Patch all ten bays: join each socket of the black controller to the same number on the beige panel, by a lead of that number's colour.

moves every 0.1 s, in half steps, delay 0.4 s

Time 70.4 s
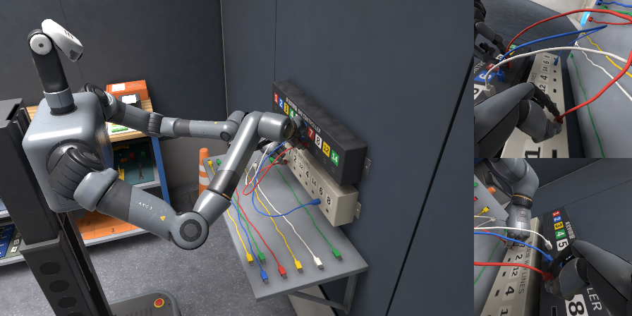C532 R550641493555581519506474596002t516533623i525559624m506545564r486543556e467649408 L538680527560578516446524581002t516467623i524442625m506455564r486457557e413656565

hold
hold
hold
hold
hold
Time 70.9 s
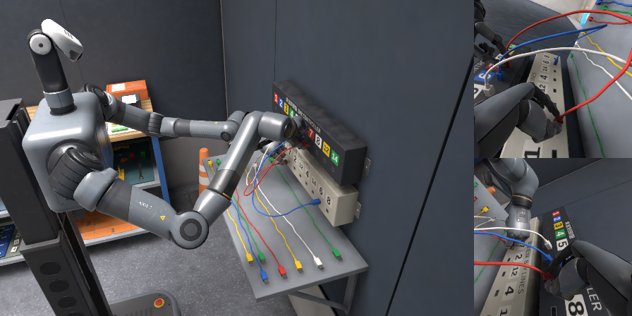C532 R550641493555581519506474596002t516533623i525559624m506545564r486543556e467649408 L539680527560578516446525581002t517467623i524442625m506455564r486457557e414656564

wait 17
Rt504513496i499487495
hold
Rt505515495i499486494 Lt505484495i499516494
R510504500t505519493i499481492 L508502504t505479492i498520491
R516504501t504520493i498480491 L514502509t505478492i498521491
R520506501t504520493 L516504509i498521490
R522508503 L518506509
R524510503 L520508509
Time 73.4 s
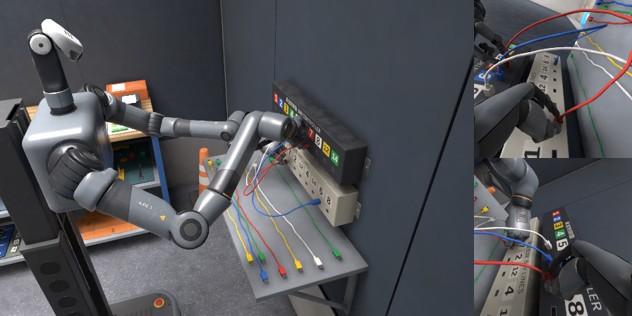C532 R550641493555581519506474596002t517534623i525559624m506545564r486543556e467649408 L539680527560578516446525581002t517467623i524442625m506455564r486457557e414656564

R524508503 L520508509
L520508511
R522508503
hold
L520510511500498500500
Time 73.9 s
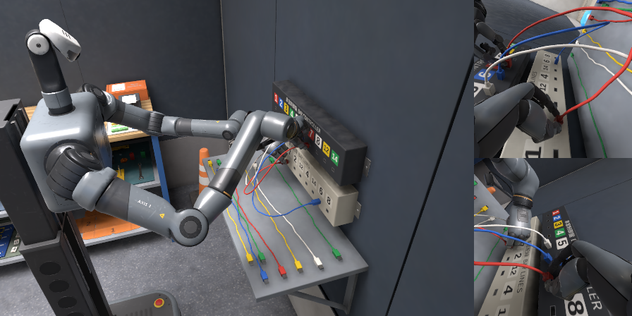C532 R551641493555581519506474596002t517534623i525559624m506545564r486543556e467647409 L540680528560578516446525581002t517467623i524443625m506455564r486457557e415655564

hold
Rt504517494i499484493 L518510511t504481494i498517493
R516508503t501507498i499493498 L514508509t502492498i500507498
R510506502t500499500i500501500 L508506506t500501500i500499500
R504504500 L502504504t500501500
R496502498500500502500t500499500i500502500 L494504502t500502500i500499500
R482500495496498506500t500498500i500502500 L484502497498502510500t500502500i500499500
R472502495492498510500t500496500i500503500 L480502493495502520500t500504500i500496500m500500501
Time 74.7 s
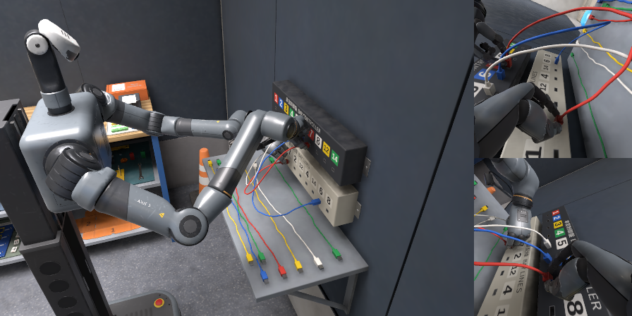C532 R552641493555581519506474596003t517533623i525559624m506545564r486543556e468647409 L540680528560578516446525580003t517468623i524442625m506455564r486457557e416655564

R476504499490498510500i500503500 L482502493495502520500t500504500i500493499m500501505r500501504
R484504499492498508500t500497500m500499503r500499503 L488506497495502516500m500500506r500502506
Ri500502500m500500506r500498506 L496504500i500497500m500500506r500502507
R498502500m500500506r500498507 Lm500500506r500501505
Rm500500506r500499506 Lr500500504
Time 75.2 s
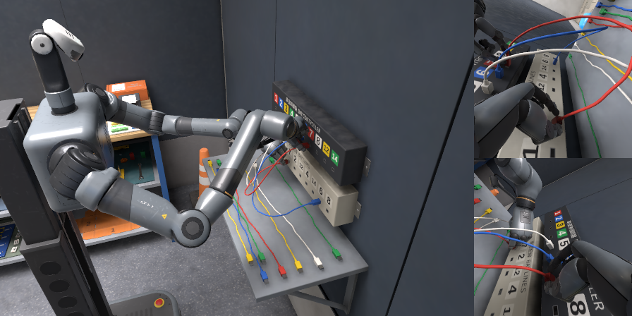C532 R549642493552584516506477597008t516530623i525563624m506545564r486543556e468647408 L538680527554583515445522580008t516472624i525439625m506455564r486457557e415654565

Ri500501500m500499505r500500504 Lm500500503
Rt501501500m500499504r500500503 Lt500498500i500501500
Rt501504500i500497500 L500500498t501495500i500504500m500500501
R498500500
Rt500504500 Lt500496500i499504500
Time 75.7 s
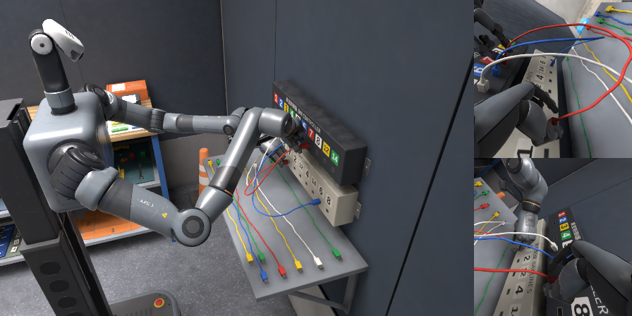C532 R547643492549586514506481598012t516527623i525566624m506544570r487540564e468647408 L536682527549586512444520581013t516474623i525433625m506456573r487460565e416653566

Rt500503500i500497500 Lt500496500i500504500
Rt500503500 Lt500496500i500504500
Rt500503500i500497500 Lt500496500i500505500
Rt500503500i500497500 Lt500496500i500505500
Rt500503500i500497500 Lt500496500i500505500
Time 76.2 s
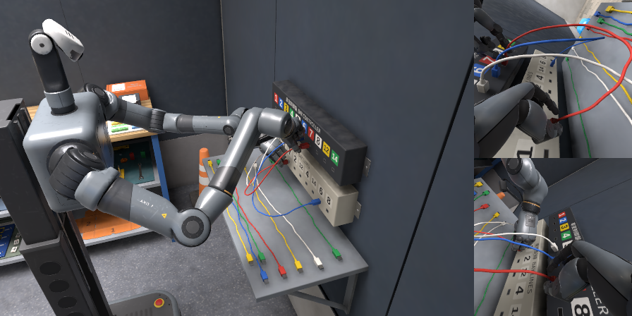C532 R547643492549586514506481598006t517531623i525563624m506543574r487540567e468647408 L536682527549586512444520581006t517470623i525437625m506456575r487459567e416653566

Rt500503500i500497500 Lt500496500i500505500
Rt500504500i500497500 Lt500499500i500502500
Ri500497500 Lt500493498i499507497m500500499r500500499
Ri500496500 Lt501487496i499512495m500500497r500500497
Ri500498499 Lt502485495i499515494
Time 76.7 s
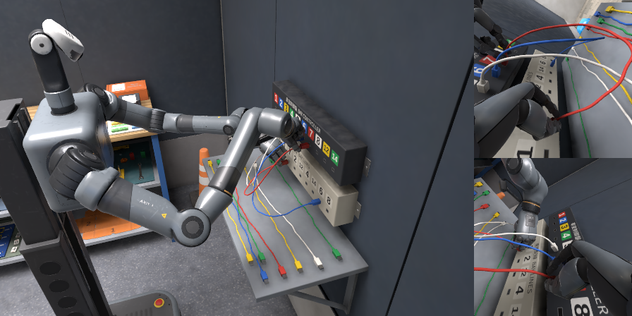C532 R547643492549586514506481598000t517535623i525559624m506543574r487540567e468647408 L536682527549586512444520581000t517464624i524444625m506456575r487459567e416653566

Rt500508498i499493498m500500499r500500498 Lm500500497r500500497
Rt501513495i499488495m500500497r500500497 L500500500t502486495m500500497r500500497
Rt501514495i499487495 Lm500500497r500500497
Rm500500497r500500497 Lm500500497r500500497
Rm500500497r500500497 Lm500500497r500500497
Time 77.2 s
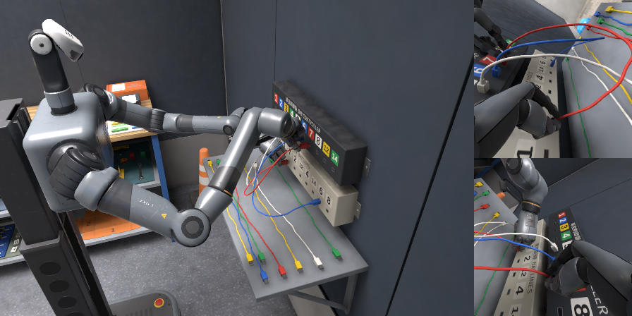C532 R546643492549586514506481598000t517537624i524556625m506543574r487540567e468647408 L536682527549586512444520581000t516463624i524446625m506456572r487459564e416653566

Rm500500497r500500497
Rm500500497r500500497 Lm500500497r500499498
R504498502 L502498500
R508496502m500500497r500501497 L508496502
R516496505 L514498505m500499498r500499499
R524500505 L522502507
R532506507m500501498r500501499 L530504509
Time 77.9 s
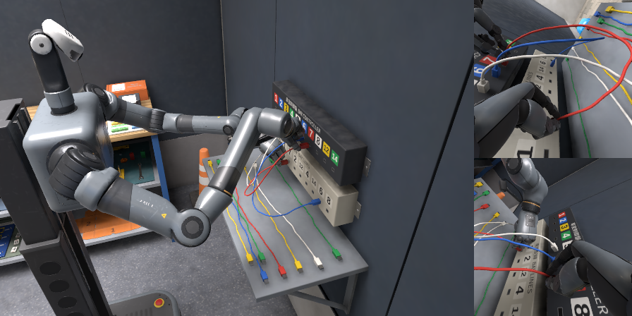C532 R546643492549586514506481598000t516539623i524555624m506544568r487540560e468647408 L536682527549586512444520581000t516463624i524447625m506456566r487459558e416653566

R538508508500500500500 L535506512500500500500
R538510508 L535510514i499511495
R540510508 L537508516t501491498i500505498m500500501
R538510508 L533510512m500501503r500500502
R536510506 L531512515
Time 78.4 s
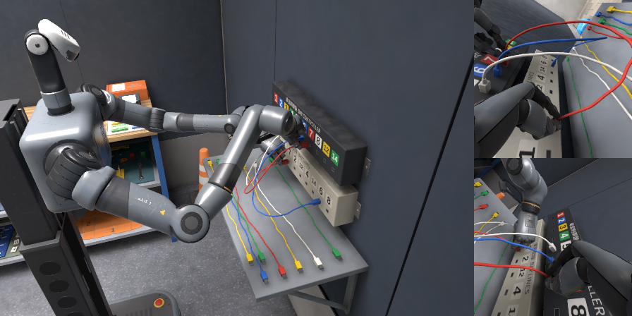C532 R548641493549586514506481598000t517538623i524554624m506544565r487542557e469645410 L537681527549587512444520581000t517464624i524448625m506455563r486458557e418652565

R536514506 L531514515m500501503r500501503
R536516506 L531516515
hold
R536512506 L531514515
R518510503 L516510511t500488497m500500501
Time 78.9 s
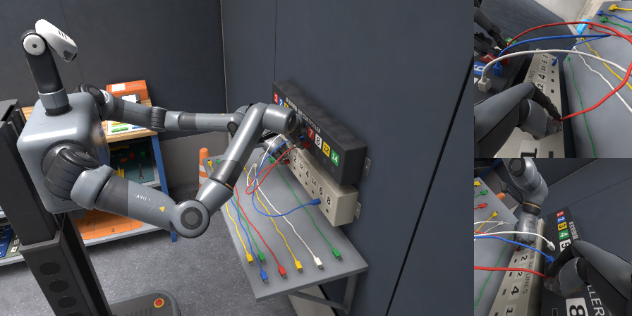C532 R549641493548586514505482598000t518535624i524552624m506545564r487542557e470643411 L539680527548587512445520581000t517466624i524450624m506456566r487458558e421650563

R498508496 L496508504
R494506496 L490508502
R494504498
hold
hold
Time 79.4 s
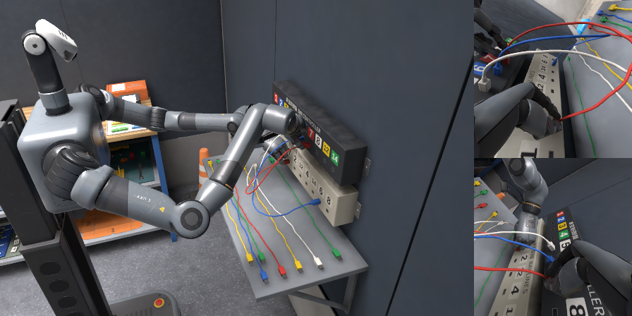C532 R549641493549586514505481598000t517536624i524552624m506545564r487542557e470644411 L539680527548587512444520581000t517465624i524449624m506456568r487459560e420651564

R500502502t503507498i500495498
Rt503506498i500496498m500500502r500500501 Lt502493498r500500501
Rt502503499i500499499m500500503r500499503 Lt502496498i500504498m500500502r500500502
Rt502496500i501505500m500500506r500499505 Lt501503500i500496500m500500504r500501504
Rt502490501i501510501m500500506r500498507 Lt501509500i501490500m500500506r500501505
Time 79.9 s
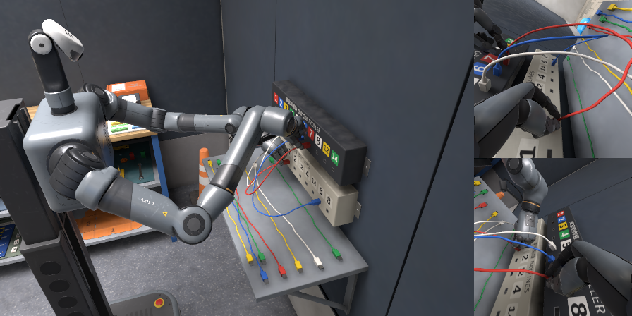C532 R548642493549586514506481598000t515539623i524553624m506545564r487542557e469645409 L538681527549586512444520581000t516462624i524447625m506456568r487459560e418652565

Rt502490500i501510501m500500506r500499507 L498502500t501510500i501489500r500501504
Rt501492500m500500505 Lt501508500
Rt500497500 Lr500500501
Lt500501500
R498498498 L498498498
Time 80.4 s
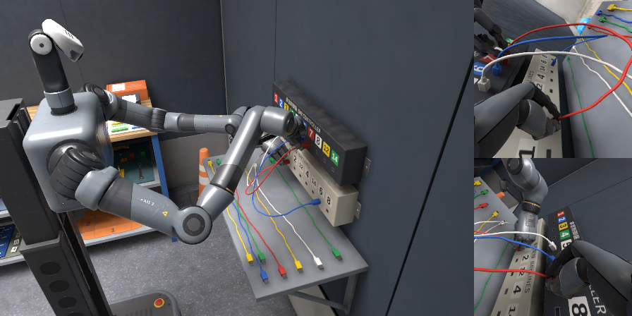C532 R548642493549586514506481598001t516534623i525559624m506544570r487541562e469645409 L537681527548587512444520581000t516465624i524443625m506456572r487460564e417652565

R478494493502500494500 L478494493500500498500
R451490486503500488500 L453490488500500496500
R419488476505506476500e450560454 L421488478502494492500
R395490469510512464500e425578444 L395490469504488490500
R404506451507524470500e414578448 L388494463506476492500
